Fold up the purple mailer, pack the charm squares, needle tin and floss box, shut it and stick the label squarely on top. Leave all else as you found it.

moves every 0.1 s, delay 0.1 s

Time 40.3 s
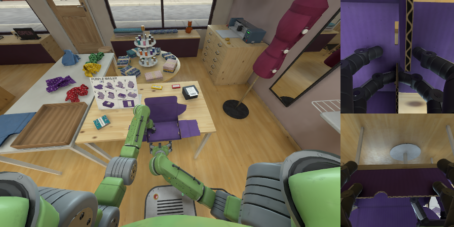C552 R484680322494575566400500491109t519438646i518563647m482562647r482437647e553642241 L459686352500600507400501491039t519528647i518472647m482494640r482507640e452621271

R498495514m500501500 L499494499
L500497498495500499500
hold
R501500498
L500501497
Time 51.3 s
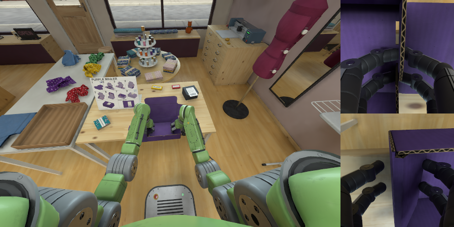C552 R515683352487598515401488488049t518476647i518542646m482540647r482476647e542638269 L459687351500600502400500491000t518510647i518496639m482494640r482507640e452620274

R500505498506500503500t500505500i500499500r500506500
R501504499506500503500t500505500r500506500
R501505499505500503500t500505500i500499500r500506500
R500504499505499503500t500505500i500499500r500506500
Rt500505500i500499500r500503499
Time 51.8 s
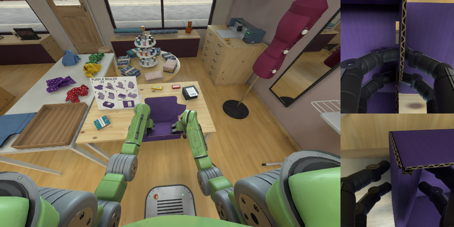C552 R515685352482596523402484486043t518484647i518543646m482540647r482484647e543640264 L459687351500600502400500491000t518510647i518496639m482494640r482507640e452620274

Rt500503499i500493500m500494499r500507497
Rt500515493i500472496m500474495r500525488
R499501499t500526485i500455487m500458486r500538476
R499500499t500529482i500454482m500457482r500542470
R500499500t500518488i500474489m500473487r500531477
